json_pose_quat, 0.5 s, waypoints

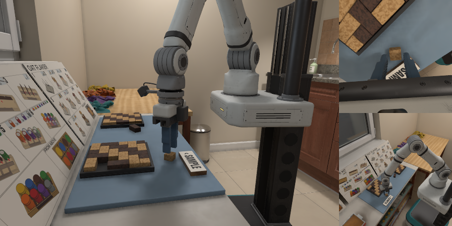R 393 382 52, 0 0 -100, -48 -88 0, 31. Camera 432 945 278, -6 -97 -23, -100 6 1
{"arm": {"position": [0.393, 0.382, 0.052], "rotation": [0.001, 0.969, -0.248, 0.000], "gripper": 0.031}}

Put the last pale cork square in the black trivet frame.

{"arm": {"position": [0.393, 0.382, 0.035], "rotation": [0.001, 0.970, -0.243, 0.000]}}
